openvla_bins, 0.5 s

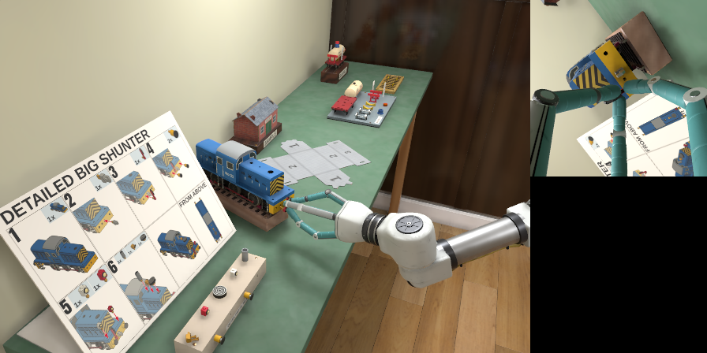R 57 62 1041, -71 -17 68, -57 71 -41, 4, tips 0 -4 199, 12 6 200, -6 5 199. Base. Camera 676, 1 -86 -51

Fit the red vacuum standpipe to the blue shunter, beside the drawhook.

128 126 129 140 134 109 3 128 128 128 128 128 128 128 128 128 128 128 128
